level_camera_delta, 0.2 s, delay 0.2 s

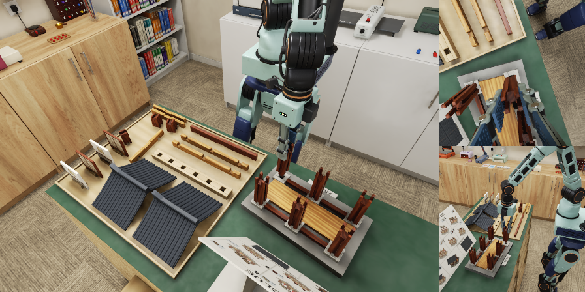R 149 536 492, 0 100 0, 67 0 74, 25. Base. Camera 691, -4 72 69, 100 6 0

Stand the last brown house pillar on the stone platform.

R500506499501499499489 B500500500
